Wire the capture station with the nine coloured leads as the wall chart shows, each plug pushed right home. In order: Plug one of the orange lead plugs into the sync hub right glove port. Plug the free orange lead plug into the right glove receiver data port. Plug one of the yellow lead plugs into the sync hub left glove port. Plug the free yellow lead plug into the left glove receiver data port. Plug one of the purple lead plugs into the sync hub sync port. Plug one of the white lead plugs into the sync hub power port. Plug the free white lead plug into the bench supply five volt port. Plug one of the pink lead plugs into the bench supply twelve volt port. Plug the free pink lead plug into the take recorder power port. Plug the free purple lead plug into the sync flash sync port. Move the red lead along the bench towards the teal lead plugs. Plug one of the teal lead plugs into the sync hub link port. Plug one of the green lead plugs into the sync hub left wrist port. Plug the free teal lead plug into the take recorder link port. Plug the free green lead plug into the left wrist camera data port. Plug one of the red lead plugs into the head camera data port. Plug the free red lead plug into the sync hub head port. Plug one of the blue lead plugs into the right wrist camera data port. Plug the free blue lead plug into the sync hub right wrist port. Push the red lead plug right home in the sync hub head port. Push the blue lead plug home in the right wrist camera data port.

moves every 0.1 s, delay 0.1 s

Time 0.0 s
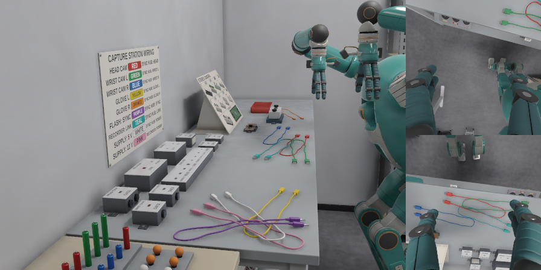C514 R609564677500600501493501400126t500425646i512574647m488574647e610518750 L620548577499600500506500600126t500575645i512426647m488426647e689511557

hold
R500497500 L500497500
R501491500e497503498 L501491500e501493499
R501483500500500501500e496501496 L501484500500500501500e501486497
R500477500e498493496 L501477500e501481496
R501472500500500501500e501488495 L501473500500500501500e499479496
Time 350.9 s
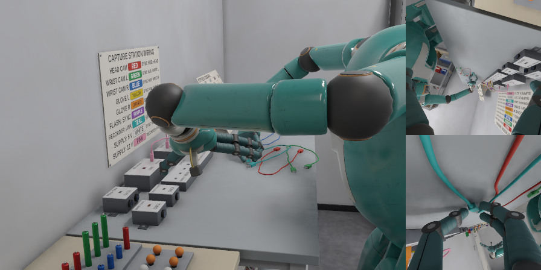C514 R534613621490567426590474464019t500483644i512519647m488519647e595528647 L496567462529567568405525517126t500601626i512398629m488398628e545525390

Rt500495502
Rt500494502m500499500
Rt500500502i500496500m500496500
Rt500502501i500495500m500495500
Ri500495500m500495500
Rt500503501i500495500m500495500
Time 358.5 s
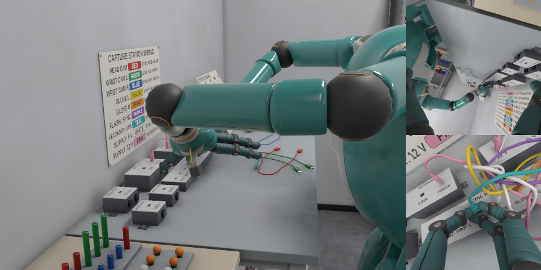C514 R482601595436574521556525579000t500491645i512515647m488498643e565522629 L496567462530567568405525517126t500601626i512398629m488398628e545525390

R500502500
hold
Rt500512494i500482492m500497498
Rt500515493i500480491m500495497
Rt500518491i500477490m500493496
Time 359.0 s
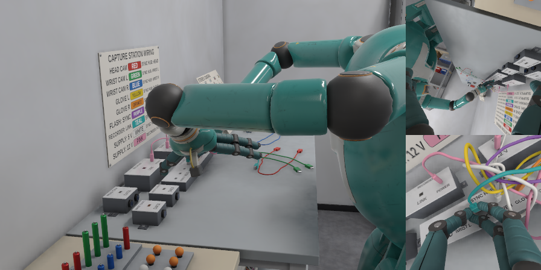C514 R482601595436574521556525579000t500491645i512515646m488497643e565522629 L496567462530567568405525517126t500601626i512398629m488398628e545525390

Rt500524486i500473486m500488493
R500503501t500528482i500469483m500485490
R500504501t500529481i500468482m500485490
R500506500t500531478i500470485
R500508501
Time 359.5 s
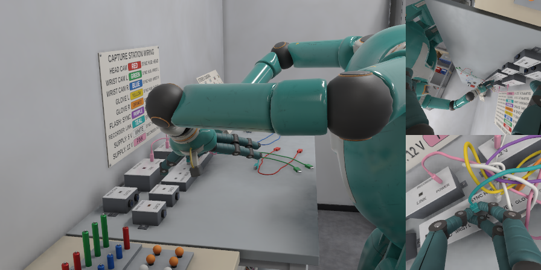C514 R482601595436574521556525579000t500493644i512515646m488495641e565522629 L496567462530567568405525517126t500601626i512398629m488398628e545525390

R500510501t500530479e497503497
R500512501
R501512500500500499500
R501514501
R501516501
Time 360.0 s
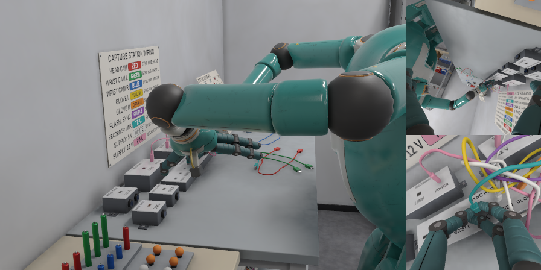C514 R482603595435573522556525579000t500493643i512515647m488495641e565523628 L496568462530567568405525517126t500601626i512398629m488398628e545525390

R502517501
hold
hold
hold
R500508502
R500507502t500522487i500476490m500489494
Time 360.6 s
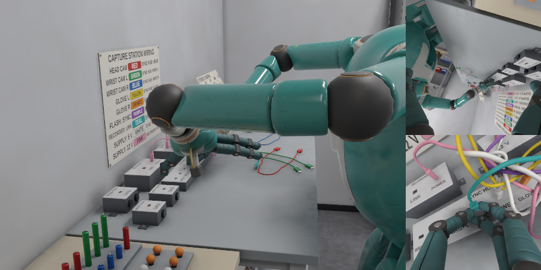C514 R482605594436573522556525579000t500494643i512516647m488495641e564525628 L496567462530567568405525517126t500601626i512398629m488398628e545525390

R500504501t500508496i500491497m500496498
R500501501t500499500i500501500m500501500
R500499501498501500500t500498500i500502500m500502500
R500496502496502501500t500498500i500503500m500503500
R501492503495502501500t500497500i500504500m500504500
R501491503494502502500t500493500i500506499m500517503
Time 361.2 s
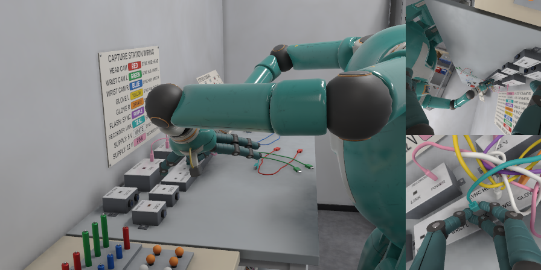C514 R482604595436574520557528577001t500489644i512519647m488497641e566524629 L496567462529567568405525517126t500601626i512398629m488398628e545525390

R501493503495501502500t500492501i500502500m500519505
R501496502496501501500t500492501i500499499m500516504
R500497501497501500500t500496501i500497500m500510502
Ri500498500m500505501
Rm500503501
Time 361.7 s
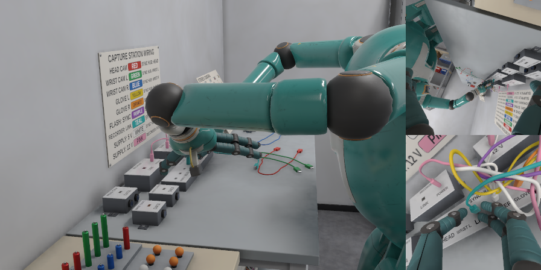C514 R483601596435574516558535573022t500480645i512520647m488518646e569522632 L496567462529567568405525517126t500601626i512398629m488398628e545525390

hold
hold
hold
R500502500
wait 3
Rt500504500i500495500m500495500
hold
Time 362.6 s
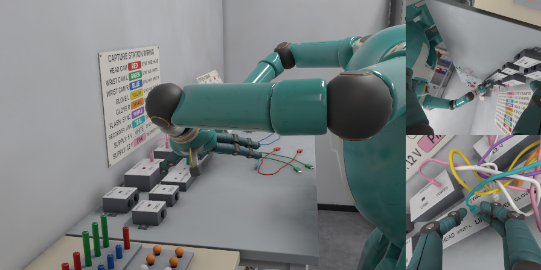C514 R482601596435574516558535573022t500480645i512520647m488519647e569523632 L496567462529567568405525517126t500601626i512398629m488398628e545525390

R500500499t500504500i500495500m500495500
Rt500504501i500494500m500495500
R500500500t500504501i500495500m500495500
Rt500505500i500494500m500495500
Rt500506500i500494500m500495500
